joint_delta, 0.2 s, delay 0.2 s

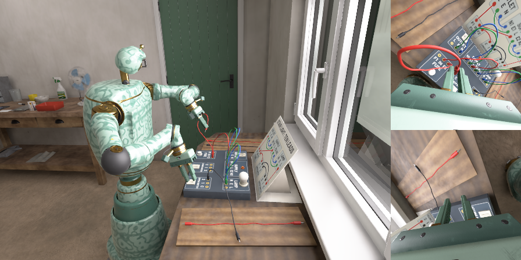R joints 80 61 -86 133 90 -111 33, 425 -269 149, 34 -16 -93, -90 21 -37, 26. L joints 87 37 -79 133 100 -126 -10, 444 125 238, 51 1 -86, 51 -81 29, 11. Torso joints 316. Base. Camera 622 -1115 717, -17 91 -37, 98 16 -7

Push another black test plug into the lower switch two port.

R493505518386495525815500 L420347361434168463310489
